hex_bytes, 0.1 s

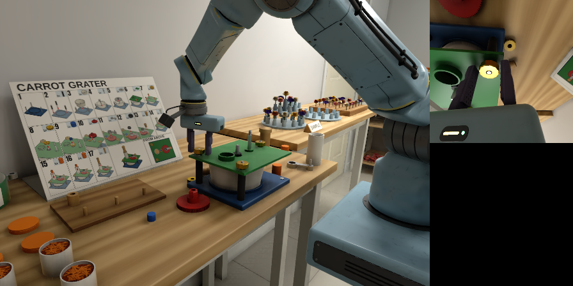R -52 219 713, -1 100 0, -91 -1 42, 37. Camera 328, 0 28 96, 100 -2 0

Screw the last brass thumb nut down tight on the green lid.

82A7FB7FF8037FB5587A8
